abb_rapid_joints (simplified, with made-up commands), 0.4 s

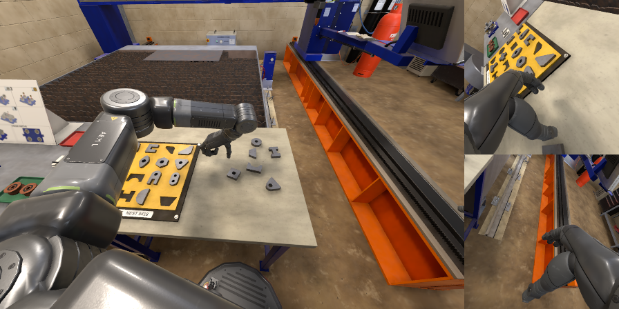R joints 45 114 -37 132 89 -52 33, 333 -401 1061, 0 0 -100, 100 0 0, 96, tips 15 -12 123, 21 106 124, 4 106 125, -13 107 122, -28 104 102. L joints 94 32 -103 92 77 -112 156, 475 238 928, 0 1 -100, 14 -99 -1, 74, tips 15 -2 125, 24 -90 125, 7 -91 125, -10 -41 66, -21 -39 60. Torso joints 300. Base. Head 20 45. Camera 84 27 1391, 64 24 -73, 34 -94 -1
T_ROB_R: MoveAbsJ [44.8,114.2,-37.2,132.0,89.5,-51.7,32.8], v10, fine, tool0;
T_ROB_R: g_MoveTo 96.0;
T_ROB_R: Set_thumb [15.0,-12.1,123.1];
T_ROB_R: Set_index [21.1,105.7,124.2];
T_ROB_R: Set_middle [4.0,106.3,125.3];
T_ROB_R: Set_ring [-12.5,106.7,121.6];
T_ROB_R: Set_little [-28.1,104.4,102.2];
T_ROB_L: MoveAbsJ [94.2,31.5,-103.5,91.8,77.2,-112.3,156.3], v10, fine, tool0;
T_ROB_L: g_MoveTo 73.6;
T_ROB_L: Set_thumb [14.6,-2.3,124.6];
T_ROB_L: Set_index [23.6,-90.5,125.2];
T_ROB_L: Set_middle [6.7,-91.3,124.8];
T_ROB_L: Set_ring [-9.9,-40.7,66.4];
T_ROB_L: Set_little [-21.1,-39.4,59.8];
Set_torso [300.3];
Set_base [0.0,0.0,0.0];
Set_head [20.1,44.9];

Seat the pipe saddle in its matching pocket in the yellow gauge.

T_ROB_R: MoveAbsJ [44.9,114.3,-37.0,132.0,89.7,-51.8,32.8], v10, fine, tool0;
T_ROB_R: Set_thumb [14.9,-12.0,123.1];
T_ROB_L: MoveAbsJ [101.5,13.6,-114.7,81.2,90.4,-104.5,159.6], v300, fine, tool0;
T_ROB_L: g_MoveTo 74.0;
T_ROB_L: Set_thumb [15.3,-1.9,124.5];
T_ROB_L: Set_index [23.5,-90.6,125.2];
T_ROB_L: Set_ring [-9.9,-40.8,66.0];
T_ROB_L: Set_little [-21.7,-39.5,59.3];
